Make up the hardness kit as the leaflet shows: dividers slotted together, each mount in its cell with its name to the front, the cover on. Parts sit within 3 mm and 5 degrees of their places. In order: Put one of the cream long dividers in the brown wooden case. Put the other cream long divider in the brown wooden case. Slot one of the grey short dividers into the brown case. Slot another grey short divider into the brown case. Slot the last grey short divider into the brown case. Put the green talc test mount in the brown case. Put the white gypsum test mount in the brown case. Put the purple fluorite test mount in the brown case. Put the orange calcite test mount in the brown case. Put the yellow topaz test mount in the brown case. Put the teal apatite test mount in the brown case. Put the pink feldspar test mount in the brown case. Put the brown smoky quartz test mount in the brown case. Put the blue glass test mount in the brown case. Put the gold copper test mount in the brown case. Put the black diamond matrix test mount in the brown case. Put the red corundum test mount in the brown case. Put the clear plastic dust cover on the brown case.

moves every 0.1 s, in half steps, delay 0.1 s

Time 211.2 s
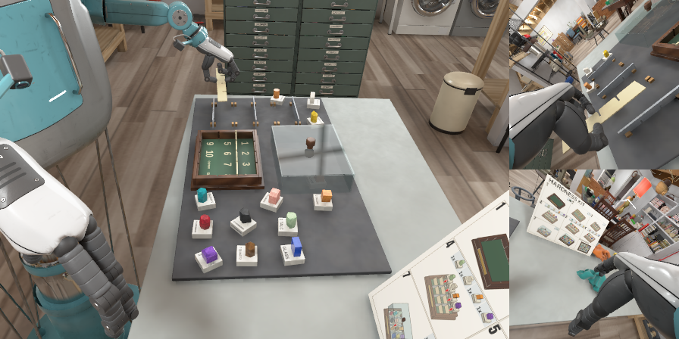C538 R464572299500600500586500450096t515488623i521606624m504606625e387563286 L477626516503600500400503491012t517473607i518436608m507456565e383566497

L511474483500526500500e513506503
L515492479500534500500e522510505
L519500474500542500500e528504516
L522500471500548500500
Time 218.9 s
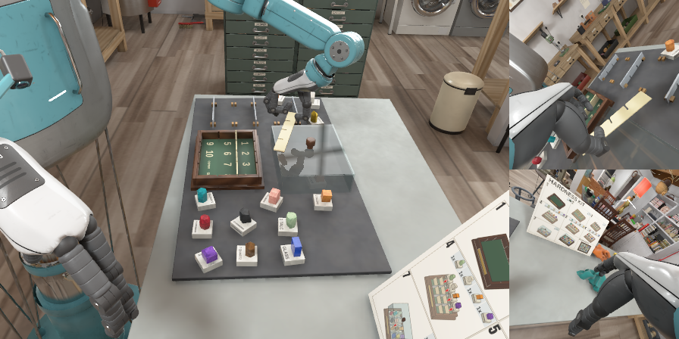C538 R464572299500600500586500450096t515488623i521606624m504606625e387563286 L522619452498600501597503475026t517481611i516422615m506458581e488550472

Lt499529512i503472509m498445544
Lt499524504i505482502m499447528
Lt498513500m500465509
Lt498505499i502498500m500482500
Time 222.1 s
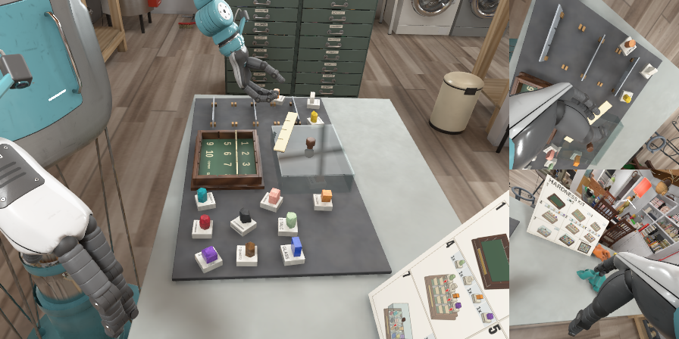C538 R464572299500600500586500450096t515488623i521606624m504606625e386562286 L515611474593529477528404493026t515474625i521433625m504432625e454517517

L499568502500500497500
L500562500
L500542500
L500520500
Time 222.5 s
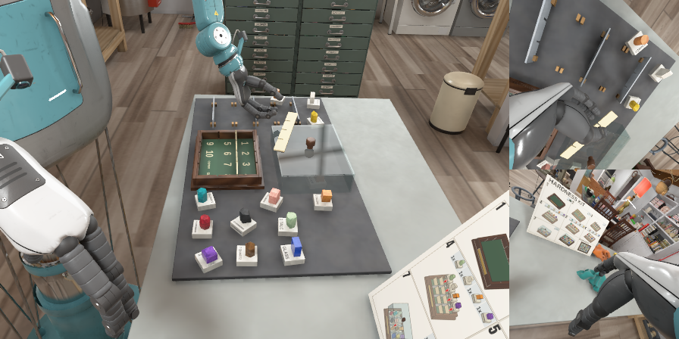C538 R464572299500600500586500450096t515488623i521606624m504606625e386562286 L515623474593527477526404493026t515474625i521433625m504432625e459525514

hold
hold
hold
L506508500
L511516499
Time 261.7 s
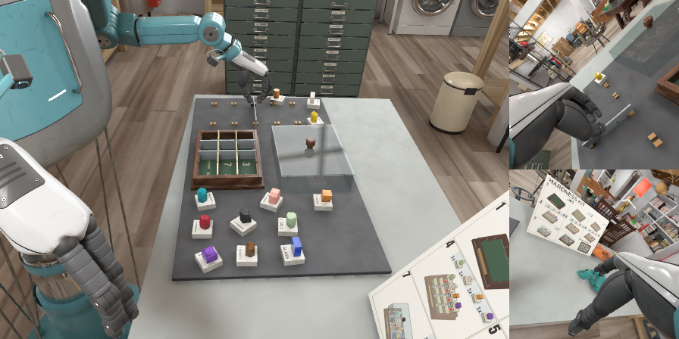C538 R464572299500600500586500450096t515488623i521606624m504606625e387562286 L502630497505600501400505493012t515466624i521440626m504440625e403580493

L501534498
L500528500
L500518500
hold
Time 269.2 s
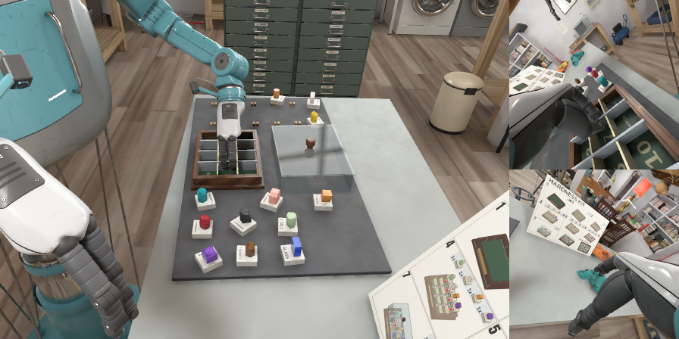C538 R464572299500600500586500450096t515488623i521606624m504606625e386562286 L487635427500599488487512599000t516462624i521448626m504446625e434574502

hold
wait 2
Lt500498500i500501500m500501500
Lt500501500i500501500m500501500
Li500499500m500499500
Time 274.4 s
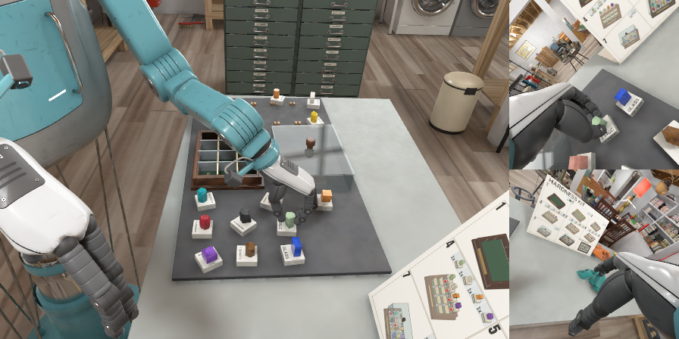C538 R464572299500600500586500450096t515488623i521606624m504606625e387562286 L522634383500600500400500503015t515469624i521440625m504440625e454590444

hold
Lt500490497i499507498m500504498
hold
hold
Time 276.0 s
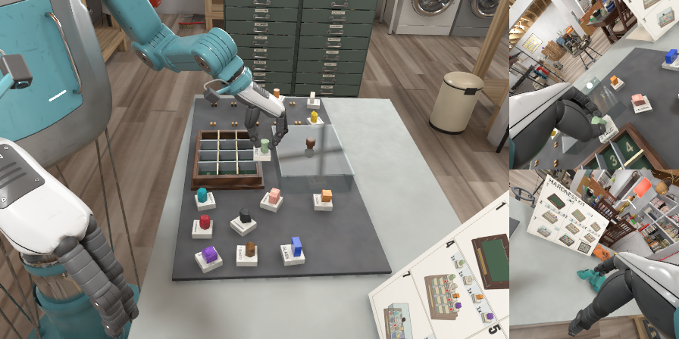C538 R464572299500600500586500450096t515488623i521606624m504606625e387563286 L506618431500600498400500496013t515468624i521440625m504440625e436585487

L459504625
L466504605500496500500
L478504576
L487506546502498501500
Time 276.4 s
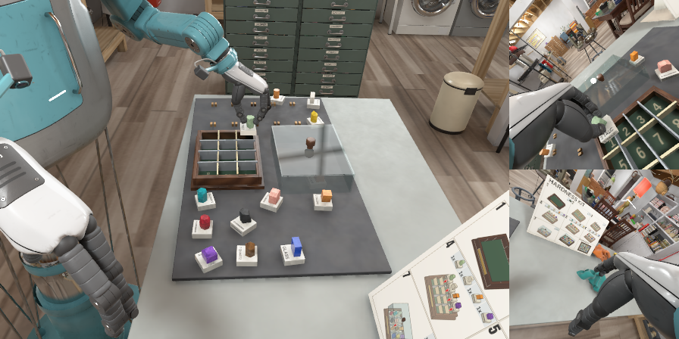C538 R464572299500600500586500450096t515488623i521606624m504606625e387563286 L499618454500600498400500493013t515468624i521440625m504440625e420575503

L493504520502498501500
hold
hold
hold
hold
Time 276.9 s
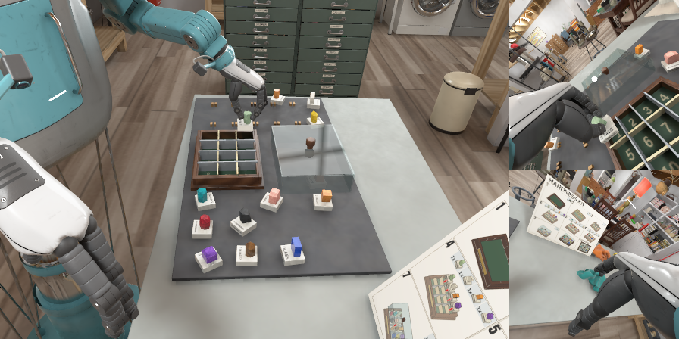C538 R464572299500600500586500450096t515488623i521606624m504606625e387563286 L498619456499600498400499492013t515468624i521440625m504440625e419573504

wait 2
L500506500
L500510500500502500500
L500516500
L500520500
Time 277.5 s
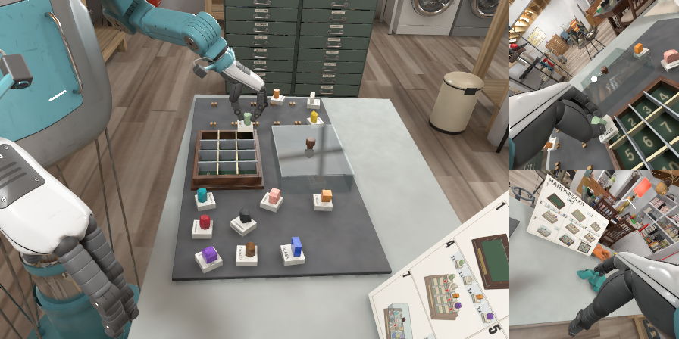C538 R464572299500600500586500450096t515488623i521606624m504606625e387562286 L498621456500600499400499493013t515468624i521440625m504440625e418574504

L498520499
L500520497
L500520500
L500522500
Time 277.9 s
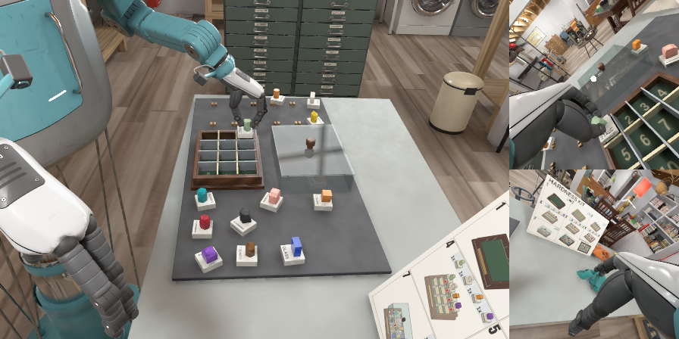C538 R464572299500600500586500450096t515488623i521606624m504606625e387563286 L498625456499600499400499493013t515468624i521440625m504440625e418575503

L500524500
L500522500
L500518500e498500499
L500514500e500500500
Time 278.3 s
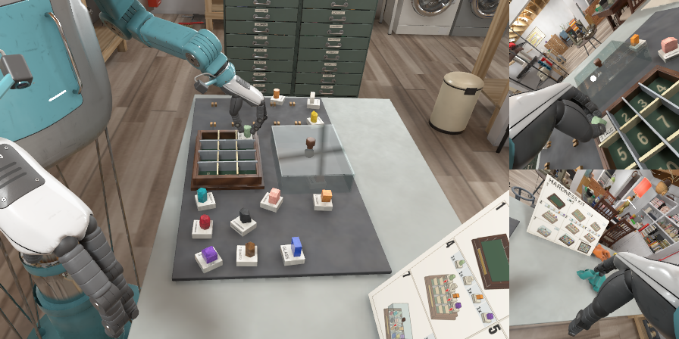C538 R464572299500600500586500450096t515488623i521606624m504606625e387563286 L498629456499600499400499493013t515468624i521440625m504440625e417576501

L500510500
hold
hold
hold
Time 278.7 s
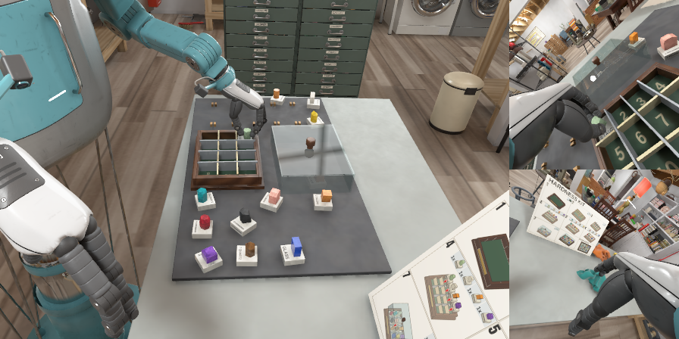C538 R464572299500600500586500450096t515488623i521606624m504606625e387562286 L498631456500600498400499493013t515468624i521440625m504440625e417576501

hold
Lt500495499i500504499m500502499
Lt500499500i500501500m500501500
Lt500501500i500499500m500499500
Lt500501500i500498500m500498500
Lt500502500i500497500m500497500
Lt500503500i500497500m500497500
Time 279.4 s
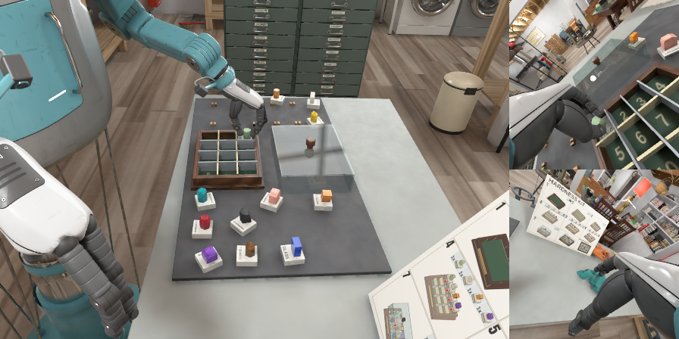C538 R464572299500600500586500450096t515488623i521606624m504606625e387562286 L498631456499600498400499493017t515470624i521438626m504438625e417576501

Lt500504500i500497500m500496500
Lt500502500i500496500m500496500
hold
hold
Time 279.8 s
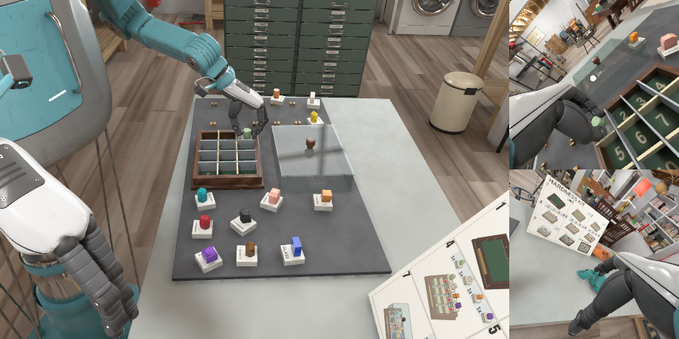C538 R464572299500600500586500450096t515488623i521606624m504606625e387562286 L498631456499600499400499493025t515473624i521434626m504434626e417576501

L500494500
L500480500
L500468500t500499500i500501500m500501500
L500464500
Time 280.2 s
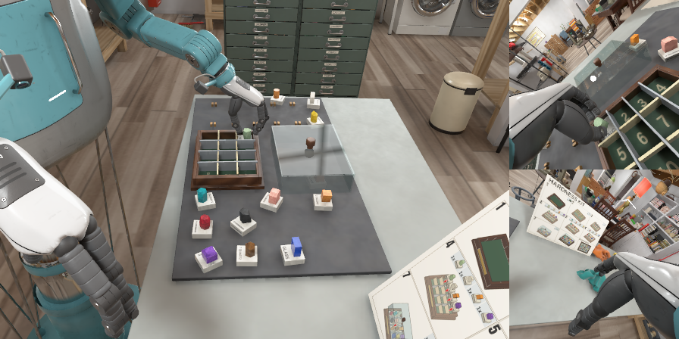C538 R464572299500600500586500450096t515488623i521606624m504606625e387562286 L498627456500600498400500493025t515473624i521433626m504433626e417575502

L505472507
L514486517500502500500
L530496536500504500500
L549500560500506500500e527464530
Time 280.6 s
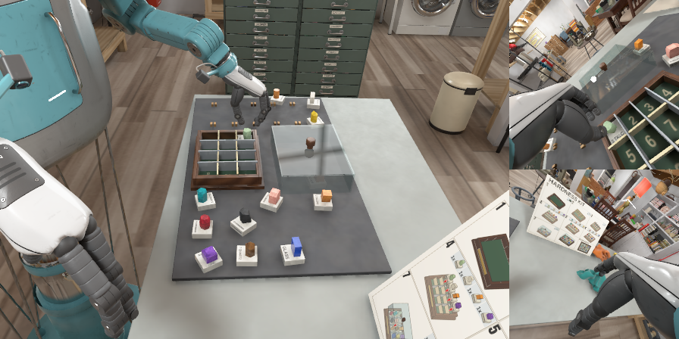C538 R464572299500600500586500450096t515488623i521606624m504606625e387562286 L501624460499600499400499494023t515472624i521434626m504434626e419572505

L568500581500508500500e539452538
L583502600500510500500e549446539
L591500609501510498500e557444532
L591500612501510498500e563440528
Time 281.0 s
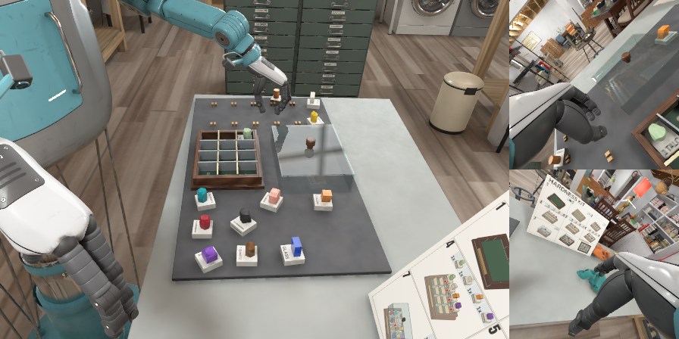C538 R464572299500600500586500450096t515488623i521606624m504606625e387563286 L515624476499600499400499500023t515472624i521434626m504434626e426565511

L591500612501510498500
L593502610501510498500
L588504604501510498500
L576510596501508498500
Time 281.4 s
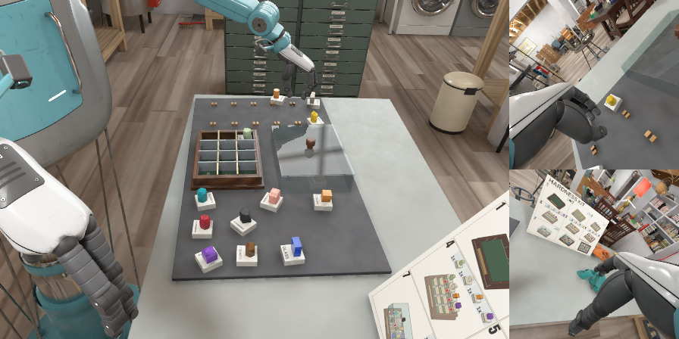C538 R464572299500600500586500450096t515488623i521606624m504606625e387563286 L534624500499600499400499508023t515472624i521434626m504434626e442552515

L559512576501504498500
L539514549501504498500
L519514524
hold
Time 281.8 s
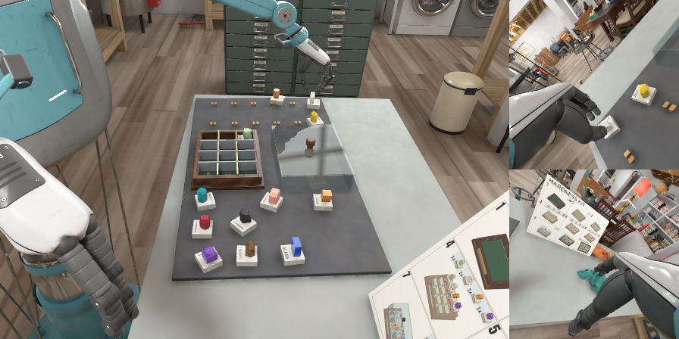C538 R464572299500600500586500450096t515488623i521606624m504606625e387562286 L545627514500600500401500512023t515472624i521434626m504434626e456553508

hold
hold
hold
hold
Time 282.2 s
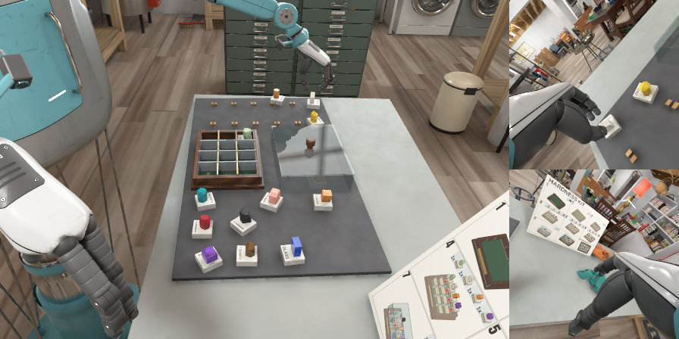C538 R464572299500600500586500450096t515488623i521606624m504606625e387562286 L545627514500600500401500512023t515472624i521434626m504434626e456554508

L500508500
L498518499
L498524499
L500526500500498500500t500497500i500504500m500503500
L500522500t500497499i500503499m500502499
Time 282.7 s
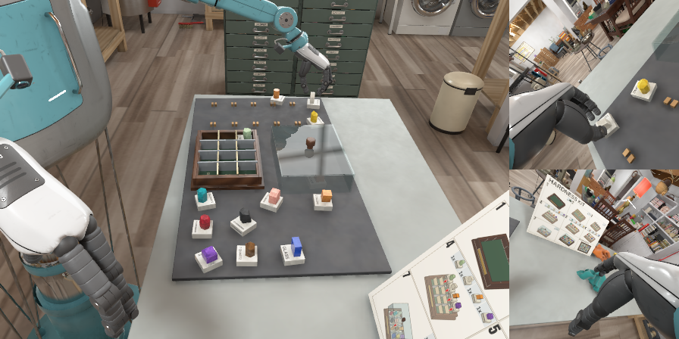C538 R464572299500600500586500450096t515488623i521606624m504606625e387562286 L545630514500600500401500512023t515472624i521434626m504434626e456556506

L498514499t501493498i500506498m500503499
L500506500t500499500i500502500m500501500
Lt500497500i500503500m500501500
Lt500495499i500504499m500502499
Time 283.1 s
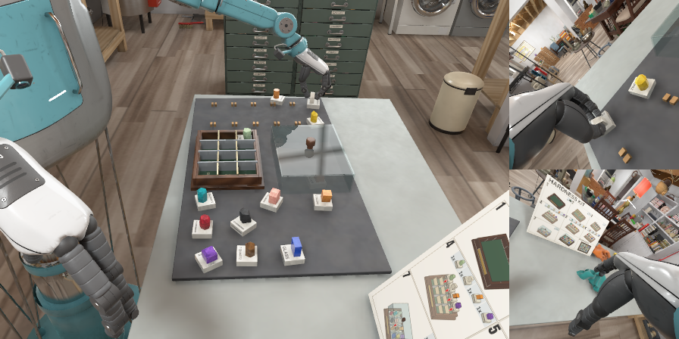C538 R464572299500600500586500450096t515488623i521606624m504606625e387562286 L545634514500600500401500512015t516468624i521439625m504437625e457558505

Lt500495499
Lt501493498i499505498m500503499
hold
hold
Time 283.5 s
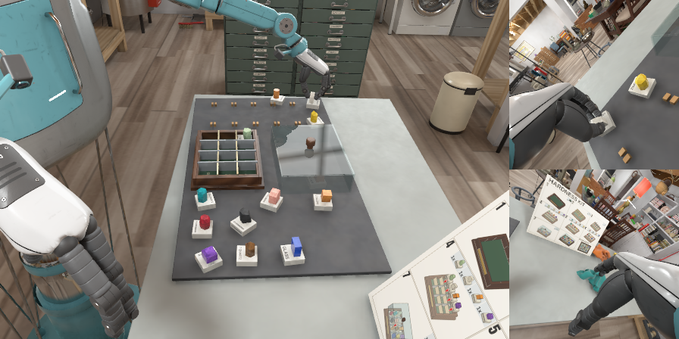C538 R464572299500600500586500450096t515488623i521606624m504606625e387562286 L545634514500600500401500512010t515465623i521441624m504439624e457558505

L500474500
L499446502500502500500i500505499
L497426497500506500500m501502500
L492426488499514502500e484444534
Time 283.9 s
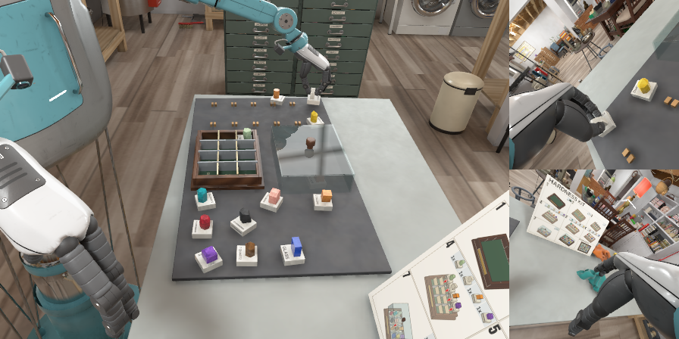C538 R464572299500600500586500450096t515488623i521606624m504606625e387562286 L545626514500600500401500512010t515465623i521441624m504439624e455551510

L485450474499528502500e486464522
L476478464499542502500
L466496450500560500500
L458500441500574500500
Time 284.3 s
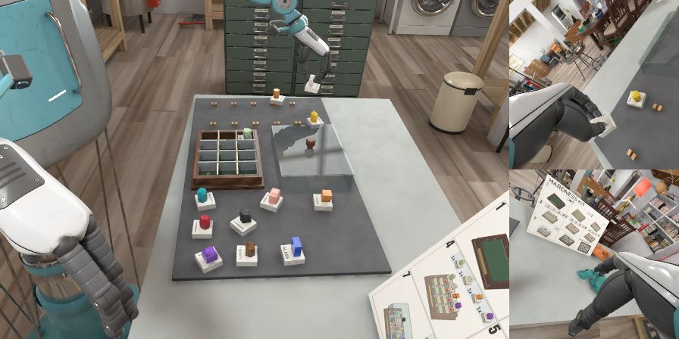C538 R464572299500600500586500450096t515488623i521606624m504606625e387563286 L541618508500600500406500535009t516465623i521441625m505440625e451548513

L450500429499586502500
L447498421499596502500
L444500415499602502500
L442500414499604502500e534502482
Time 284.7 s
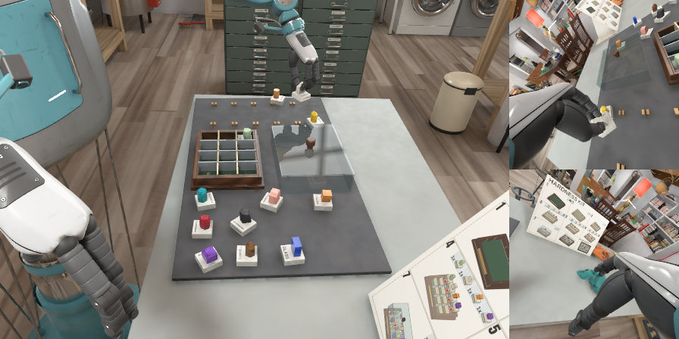C538 R464572299500600500586500450096t515488623i521606624m504606625e387562286 L531618493500600501446500584009t516465623i521441625m505440625e453552510

L441500415500604503500t500493498m500503499
L441500415500604503500
L441500415500604503500
L441500415500604503500
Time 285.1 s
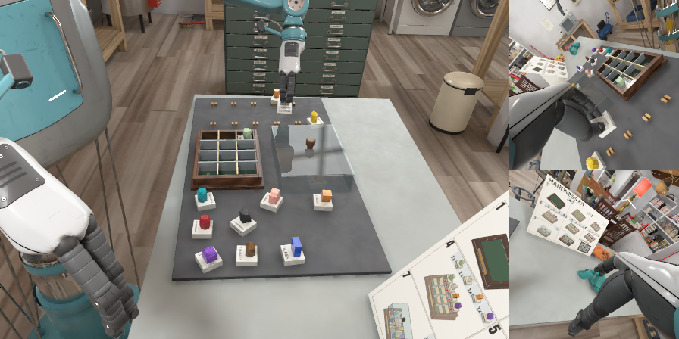C538 R464572299500600500586500450096t515488623i521606624m504606625e387562286 L518618475500600501519499598009t515465623i521441625m505440625e460553505

L442500417502604501500
L444500418502602501500
L449500425502592501500
L455500433502580501500e531510461
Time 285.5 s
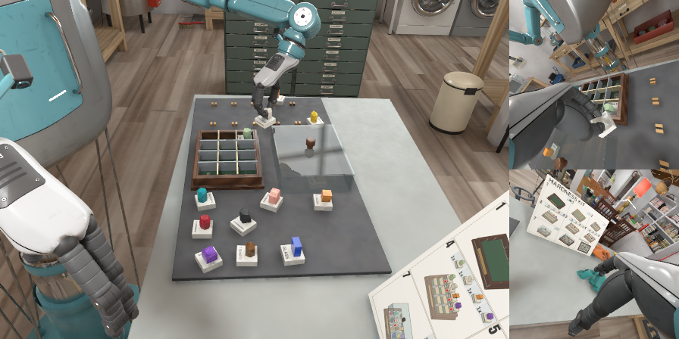C538 R464572299500600500586500450096t515488623i521606624m504606625e387562286 L508618460501600502575499566009t515465623i521441625m505440625e466557499

L463502445500566500500e529500469
L471504460499550502500e525496477
L479506472500534503500e518498481
L489504482500520500500e512496489
